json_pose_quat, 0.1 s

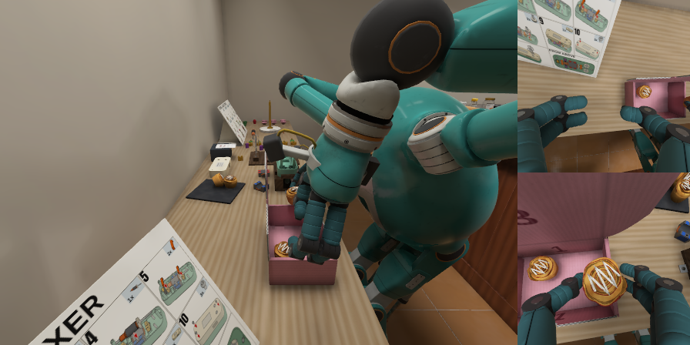R 364 117 136, 49 -10 -87, -7 -99 8, 45, tips 0 -32 146, 12 30 147, -12 29 147. L 407 480 274, 29 -17 -94, -6 -99 16, 40, tips 0 29 129, 12 -28 130, -12 -28 130. Base. Camera 446 743 479, 5 -91 -40, -100 -4 -3
{"right": {"position": [0.364, 0.117, 0.136], "rotation": [0.047, 0.965, -0.021, 0.255], "gripper": 0.045, "thumb": [0.000, -0.032, 0.146], "index": [0.012, 0.030, 0.147], "middle": [-0.012, 0.029, 0.147]}, "left": {"position": [0.407, 0.480, 0.274], "rotation": [0.083, 0.986, -0.016, 0.146], "gripper": 0.040, "thumb": [0.000, 0.029, 0.129], "index": [0.012, -0.028, 0.130], "middle": [-0.012, -0.028, 0.130]}, "base": [0.000, 0.000, 0.000]}

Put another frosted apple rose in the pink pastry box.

{"right": {"position": [0.377, 0.164, 0.123], "rotation": [0.040, 0.966, -0.010, 0.256], "gripper": 0.042, "thumb": [0.000, -0.030, 0.145], "index": [0.012, 0.029, 0.147], "middle": [-0.012, 0.028, 0.147]}, "left": {"middle": [-0.012, -0.027, 0.130]}}
